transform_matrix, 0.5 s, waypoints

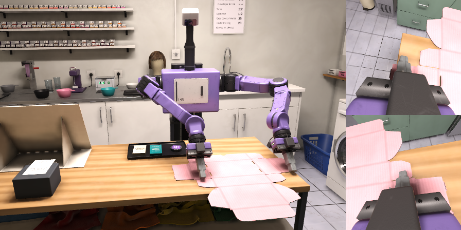R 748 -38 881, 69 5 -73, 6 -100 0, 0. L 723 322 878, 68 5 -73, 7 -100 0, 0. Base. Camera 1644 -200 1384, -96 6 -28, 6 100 -1
right matrix: 0.725 0.064 0.686 0.748 0.044 -0.998 0.047 -0.038 0.688 -0.004 -0.726 0.881; gripper: 0.000
left matrix: 0.730 0.065 0.681 0.723 0.046 -0.998 0.047 0.322 0.682 -0.003 -0.731 0.878; gripper: 0.000
base: 0.000 0.000 0.000

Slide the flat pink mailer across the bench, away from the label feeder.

right matrix: 0.749 0.050 0.661 0.701 0.036 -0.999 0.035 0.026 0.662 -0.002 -0.750 0.879
left matrix: 0.753 0.056 0.656 0.682 0.041 -0.998 0.039 0.388 0.657 -0.003 -0.754 0.878
base: 0.000 0.000 0.001
